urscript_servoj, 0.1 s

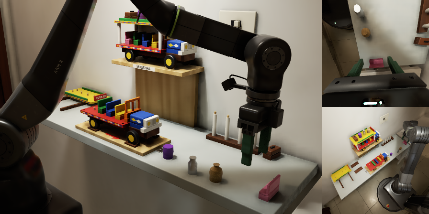R joints 48 41 66 1 73 -136, 400 -465 889, 0 1 -100, 100 -3 0, 72. Torso joints 334. Base. Camera -253 -732 1222, 73 61 -32, 64 -77 1
servoj([0.8290, 0.7176, 1.1593, 0.0091, 1.2744, -2.3747])
rq_move(89)
set_torso([0.334])
set_base([0.000, 0.000, 0.0000])

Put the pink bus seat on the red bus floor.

servoj([0.8714, 0.7936, 1.0669, 0.0041, 1.2848, -2.4157])
rq_move(88)
set_base([0.000, 0.000, 0.0001])
